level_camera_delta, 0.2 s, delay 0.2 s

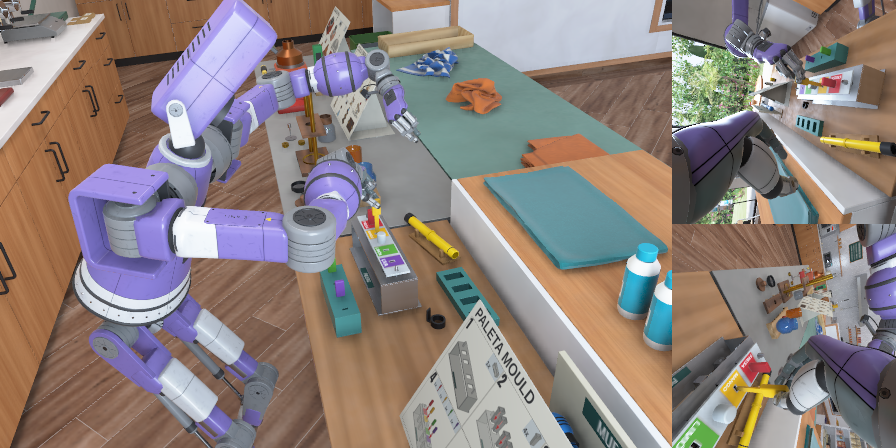R 39 719 1248, 60 79 12, -22 2 97, 7, tips 15 36 124, 23 58 125, 6 58 125, -10 42 59. L 165 634 1449, 63 77 -15, 23 0 97, 16, tips 15 -25 125, 15 -69 125, 6 -43 74, -10 -40 66. Base. Camera 926, -4 53 85, 100 8 0

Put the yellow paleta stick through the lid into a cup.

R500506500500500500493t500504499i500498499m500498499r500500500 L500500500500500500499t500500500i500500500m500500500r500500499 B500500500
